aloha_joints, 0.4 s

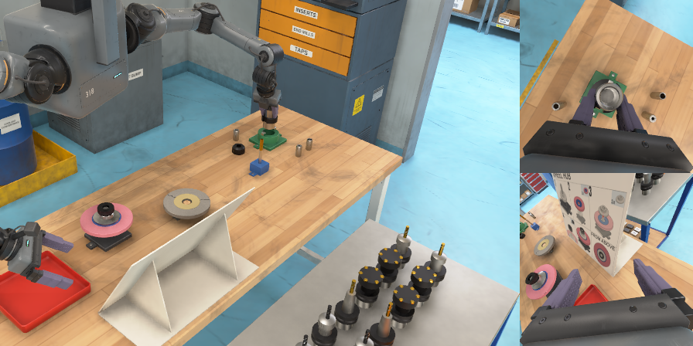R joints 10 120 -82 121 28 30 -103, 280 -469 208, 58 53 -62, 56 -81 -17, 94. L joints 48 78 -62 94 -84 -35 15, 385 614 136, 1 45 -89, 100 -1 0, 39. Torso joints 527. Base. Camera 974 -1225 1118, -26 79 -55, 93 36 8
[0.835, 1.363, -1.078, 1.642, -1.464, -0.611, 0.259, 0.41, 0.172, 2.100, -1.425, 2.105, 0.488, 0.520, -1.798, 1.00, 0.527, 0.000, 0.000, 0.000]

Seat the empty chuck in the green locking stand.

[0.814, 1.355, -1.091, 1.635, -1.424, -0.649, 0.248, 0.30, 0.172, 2.097, -1.423, 2.105, 0.487, 0.517, -1.799, 1.00, 0.528, 0.000, 0.000, 0.000]
